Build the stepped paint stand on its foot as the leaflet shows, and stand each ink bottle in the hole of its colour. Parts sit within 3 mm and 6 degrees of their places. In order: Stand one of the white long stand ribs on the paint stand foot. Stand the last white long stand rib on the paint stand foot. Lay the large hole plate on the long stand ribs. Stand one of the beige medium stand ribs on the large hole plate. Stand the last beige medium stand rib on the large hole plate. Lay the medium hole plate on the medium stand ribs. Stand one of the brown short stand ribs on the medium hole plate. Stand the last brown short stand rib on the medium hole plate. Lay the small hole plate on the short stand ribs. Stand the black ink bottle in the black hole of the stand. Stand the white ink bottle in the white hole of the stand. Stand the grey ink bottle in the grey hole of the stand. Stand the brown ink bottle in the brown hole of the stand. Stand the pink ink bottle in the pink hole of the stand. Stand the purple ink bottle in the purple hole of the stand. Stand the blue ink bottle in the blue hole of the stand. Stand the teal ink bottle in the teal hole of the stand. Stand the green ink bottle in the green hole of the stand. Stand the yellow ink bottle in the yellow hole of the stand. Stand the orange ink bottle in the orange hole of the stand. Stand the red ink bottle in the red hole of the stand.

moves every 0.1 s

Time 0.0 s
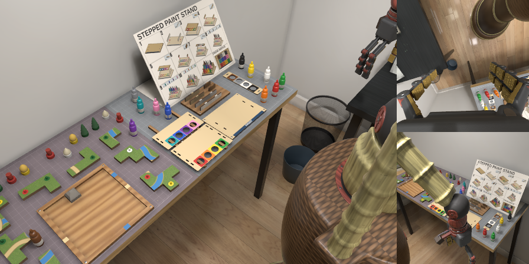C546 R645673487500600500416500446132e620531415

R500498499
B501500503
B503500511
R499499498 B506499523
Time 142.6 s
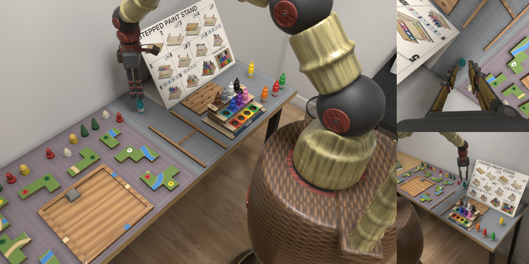C546 R446706497501600499505499400031e508570443

hold
hold
hold
hold
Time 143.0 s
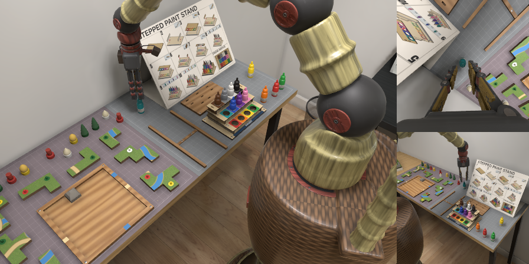C546 R446706497500600499505499400031e508570443

R501506499
R501515499501499501500
R502520499
R501517500501500500483
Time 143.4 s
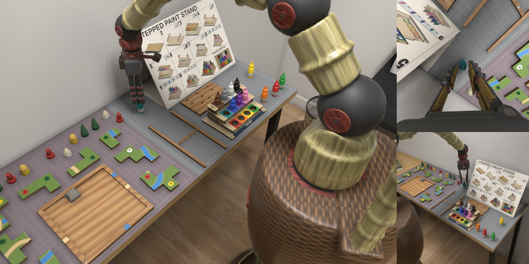C546 R447713497500600500506500400031e507574444

R501510499
R501504498
R501498499
hold
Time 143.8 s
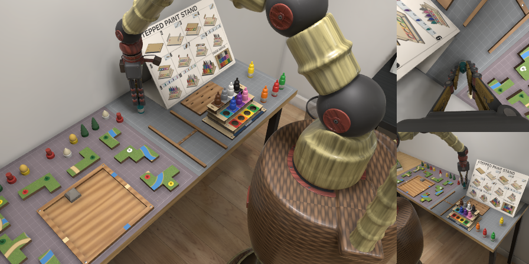C546 R447715497500600500506500400018e507576445

hold
hold
hold
hold
R501487499
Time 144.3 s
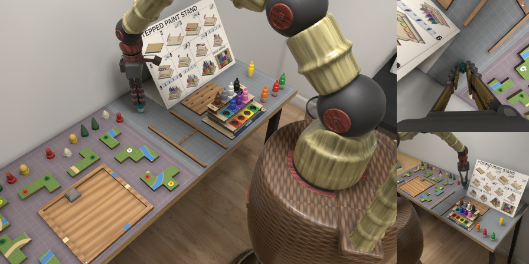C546 R447715497500600500506500400018e507576445

R501475499
R501460499
R505452497
R514448496
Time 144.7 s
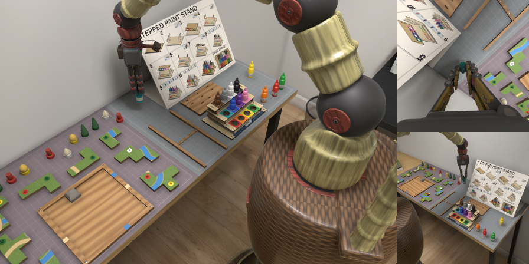C546 R448699497499600501506501400018e510566442

R526453494
R538463492
R545472490
R550480489
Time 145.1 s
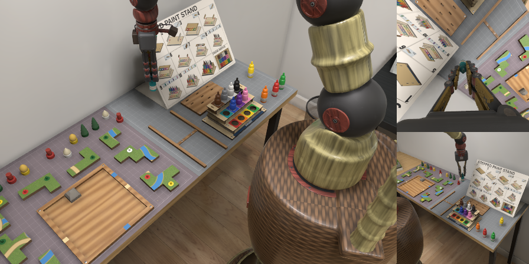C546 R461686494499600501506501400018e522551436

R551483489
R553487489
R553489489
R553491489
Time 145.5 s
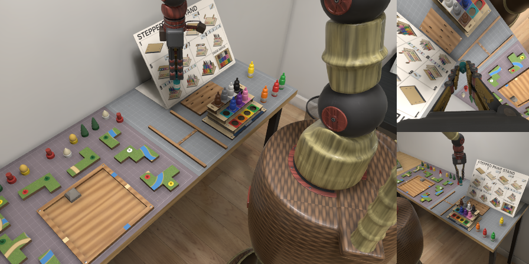C546 R485680490499600501506501400018e535540431

R553490489
R553491489
R553494489
R553500489
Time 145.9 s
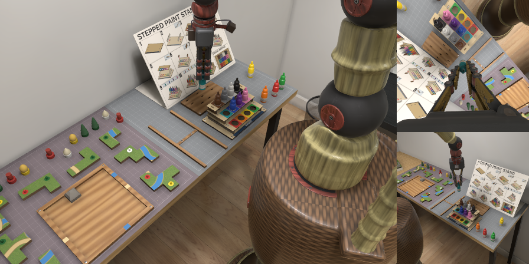C546 R505677486499600501506501400018e548533426

R552509489
R545521491
R536533492
R523540495
